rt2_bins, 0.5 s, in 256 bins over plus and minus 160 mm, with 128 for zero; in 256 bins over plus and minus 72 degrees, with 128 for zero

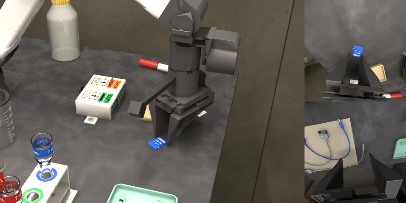R 399 -297 127, -1 5 -100, -4 100 5, 75. L 458 255 12, 0 -1 -100, -85 53 -1, 30. Camera 604 -421 579, -20 79 -57, 97 26 2

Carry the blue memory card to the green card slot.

0 128 128 128 128 128 128 0 126 129 128 128 128 128 177
